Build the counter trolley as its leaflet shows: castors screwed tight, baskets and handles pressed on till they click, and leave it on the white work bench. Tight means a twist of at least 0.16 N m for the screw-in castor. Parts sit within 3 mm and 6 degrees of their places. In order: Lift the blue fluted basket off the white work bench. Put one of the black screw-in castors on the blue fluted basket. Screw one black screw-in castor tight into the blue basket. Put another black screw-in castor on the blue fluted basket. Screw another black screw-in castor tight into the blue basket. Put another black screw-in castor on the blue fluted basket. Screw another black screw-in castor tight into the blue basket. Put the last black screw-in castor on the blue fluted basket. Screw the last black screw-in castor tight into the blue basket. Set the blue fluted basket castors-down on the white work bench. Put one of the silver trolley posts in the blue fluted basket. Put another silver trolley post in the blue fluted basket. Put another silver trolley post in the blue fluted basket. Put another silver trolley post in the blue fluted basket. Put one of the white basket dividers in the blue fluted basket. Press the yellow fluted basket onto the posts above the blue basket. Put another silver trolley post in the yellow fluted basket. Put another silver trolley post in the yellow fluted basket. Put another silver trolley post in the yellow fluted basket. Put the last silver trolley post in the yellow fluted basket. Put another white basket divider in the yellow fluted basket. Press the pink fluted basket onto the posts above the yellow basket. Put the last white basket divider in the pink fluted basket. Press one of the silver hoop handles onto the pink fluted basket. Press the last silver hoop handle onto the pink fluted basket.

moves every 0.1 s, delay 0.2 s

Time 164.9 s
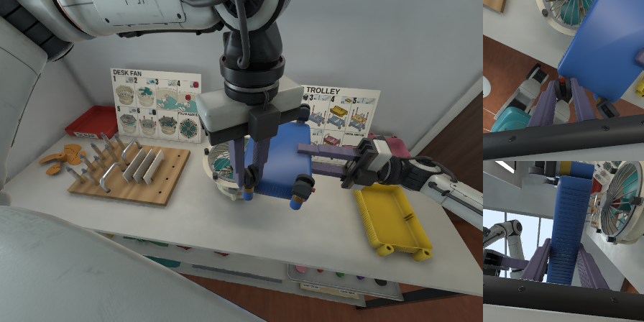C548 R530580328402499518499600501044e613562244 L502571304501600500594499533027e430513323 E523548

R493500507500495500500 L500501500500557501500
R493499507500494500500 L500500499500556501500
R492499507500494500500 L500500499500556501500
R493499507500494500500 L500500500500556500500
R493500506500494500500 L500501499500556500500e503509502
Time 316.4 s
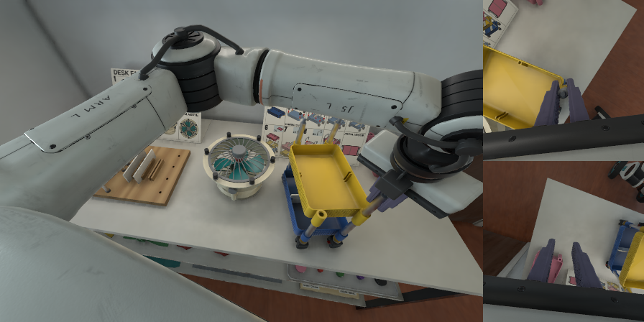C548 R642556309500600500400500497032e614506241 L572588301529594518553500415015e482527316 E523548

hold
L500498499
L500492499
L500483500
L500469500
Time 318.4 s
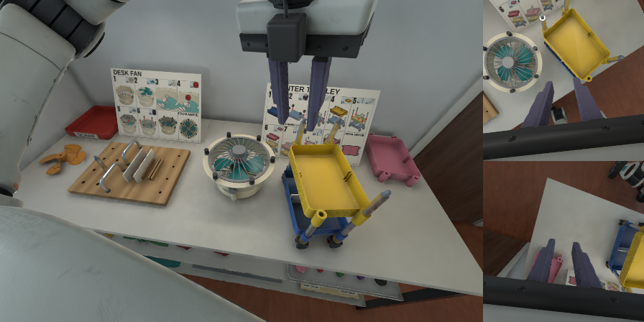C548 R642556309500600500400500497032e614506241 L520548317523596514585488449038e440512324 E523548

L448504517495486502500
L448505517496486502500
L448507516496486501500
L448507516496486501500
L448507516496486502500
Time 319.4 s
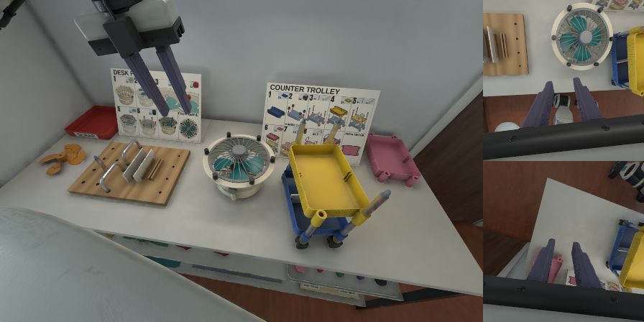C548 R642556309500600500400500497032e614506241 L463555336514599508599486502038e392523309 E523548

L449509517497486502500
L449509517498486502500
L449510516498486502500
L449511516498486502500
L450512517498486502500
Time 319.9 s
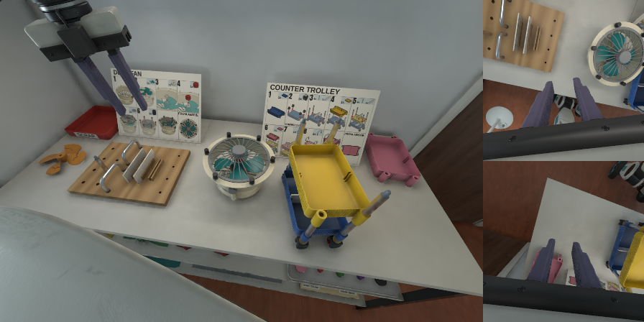C548 R642556309500600500400500497032e614506241 L434560345510599506595489529038e380529297 E523548

L450512517498487502500
L450512516498487502500
L450513516499487503500
L450514517499488503500
L451515517499488502500
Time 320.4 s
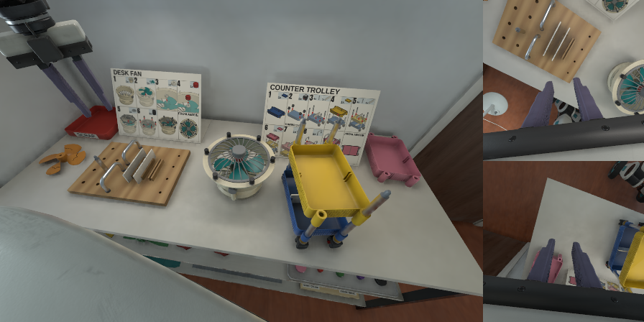C548 R642556309500600500400500497032e614506241 L406567353506600503585493552038e375532290 E523548

L452517517499488502500
L452519517500489503500
L454522516500490503500
L457526515500490502500
L465535513500491502500
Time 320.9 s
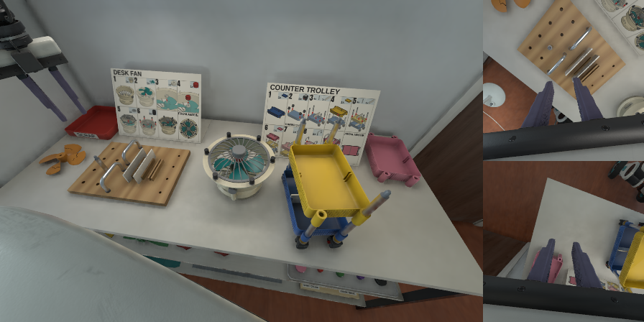C548 R642556309500600500400500497032e614506241 L379576362503600501571497570038e375533290 E523548

L475543510500493502500
L488549507500496502500
L498552504
L501551502
L500547501
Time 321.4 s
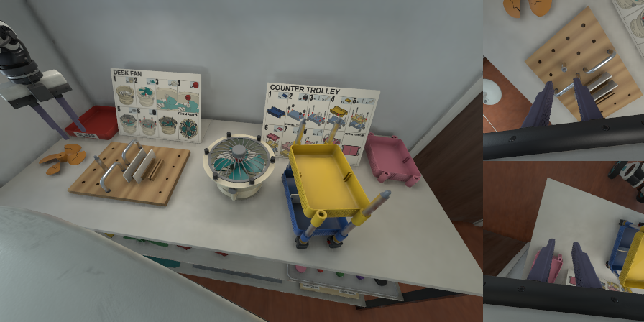C548 R642556309500600500400500497032e614506241 L364599367500600499562501579038e377536293 E523548

L501535500
L501521500e499500501
L500509500
L500502501
hold
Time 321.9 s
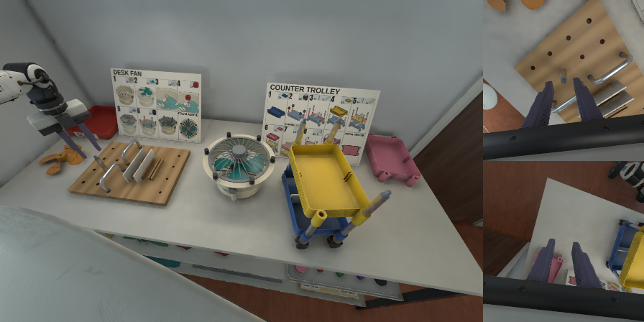C548 R642556309500600500400500497032e614506241 L365618367500600500562500579038e377539294 E523548

hold
L500504500
L500511500
L500520500
L500527501
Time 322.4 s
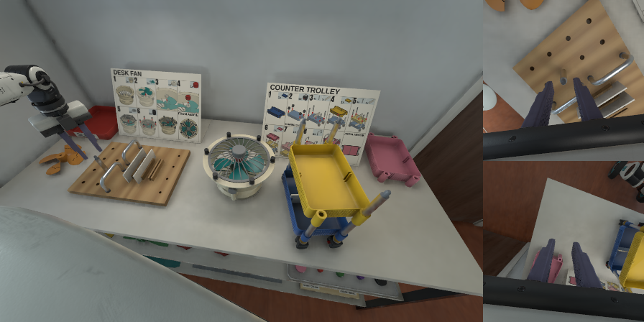C548 R642556309500600500400500497032e614506241 L364620367500600500562500579038e378539294 E523548

L500529501
L500526500
L500519500
L500512500
L500506500
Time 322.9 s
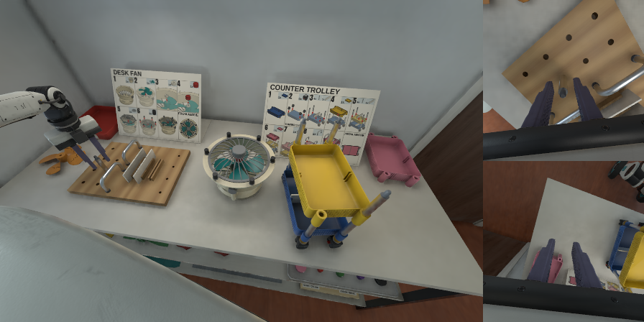C548 R642556309500600500400500497032e614506241 L365634367500600500562500579038e380543297 E523548

hold
hold
L500500500500500500462
hold
hold
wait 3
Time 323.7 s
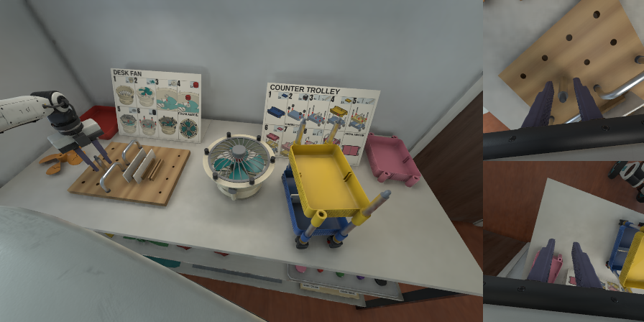C548 R642556309500600500400500497032e614506241 L364636367500600500562500579027e381544298 E523548

L500498500
L500492500
L500483500
L501470500501504500500
L503457498500508500500
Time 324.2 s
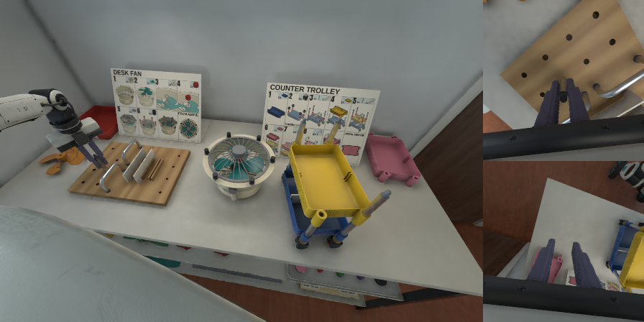C548 R642556309500600500400500497032e614506241 L365633367500600500562500579015e381543297 E523548

L507450496499511500500
L513449495499513500500
L519451493500514500500
L524454490500515500500
L529458488499516499500
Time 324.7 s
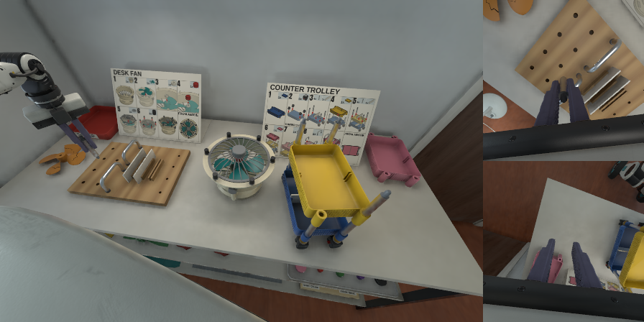C548 R642556309500600500400500497032e614506241 L369609365499600501575500566015e376537291 E523548

L535461487498516499500
L539466486499516500500
L542470484499517500500
L545474483499518499500
L547478482499518499500
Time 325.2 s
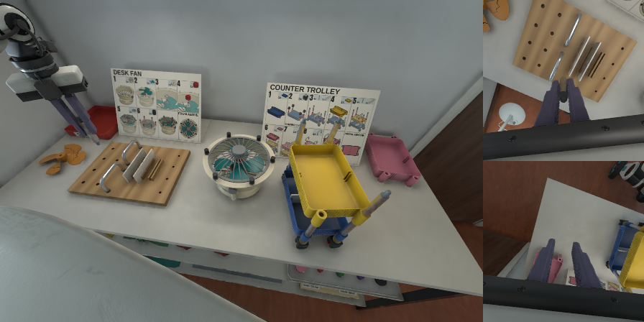C548 R642556309500600500400500497032e614506241 L387587358499600501591500540015e373535286 E523548

L548482481499518499500
L549484481499519499500
L551487482498519499500
L551489482498519500500e511495517
L550491481499519500500e512493516
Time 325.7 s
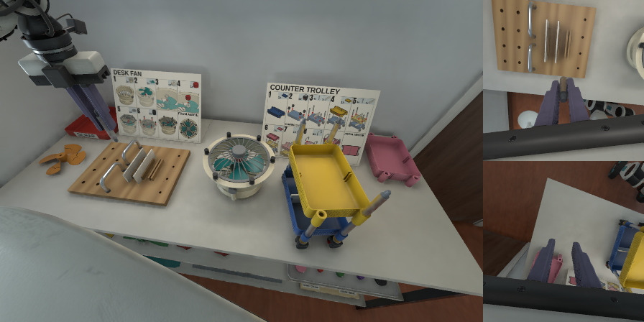C548 R642556309500600500400500497032e614506241 L413576349499600501600500507015e374534288 E523548

L550493481499519499500
L550494481499519499500
L550496481499519499500
L549497481499519499500
L549498482499518499500e525491524
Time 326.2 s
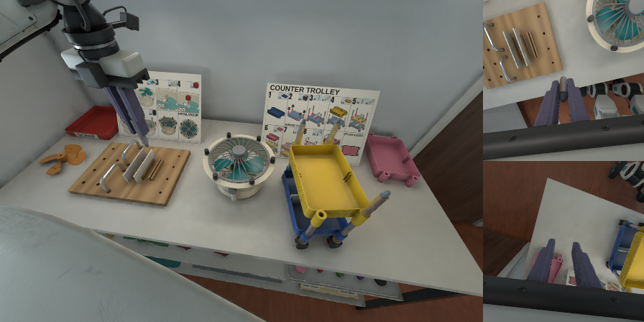C548 R642557309500600500400500497032e614506241 L440572338499600501596501471015e381532298 E523548

L550498482500518499500e527491524
L550498481500519499500
L550499481499519500500e535488524
L550500481499518500500e537484521
L550499481500518499500
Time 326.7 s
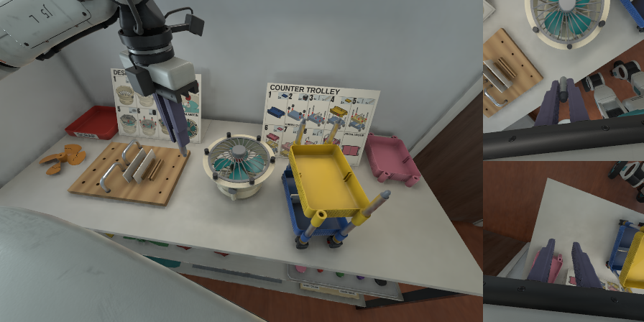C548 R642556309500600500400500497032e614506241 L467570328500600500579501439015e396528312 E523548

L550499481500518499500
L550500481500518499500
L551501481500517499500
L551502481500517499500e550492508
L550502481500517499500
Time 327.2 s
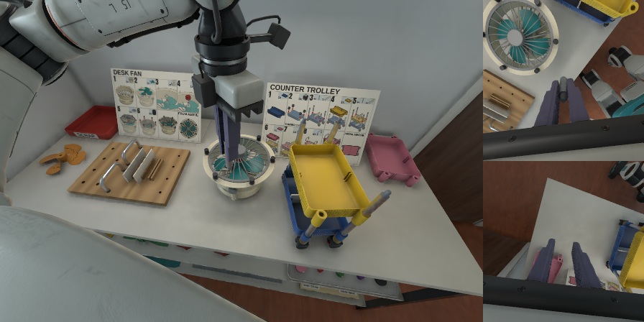C548 R642556309500600500400500497032e614506241 L495570317499600500553501416015e421521323 E523548

L550503481500516499500
L550504481500515499500
L550506481500515499500
L550507481500514499500
L547511483500513499500
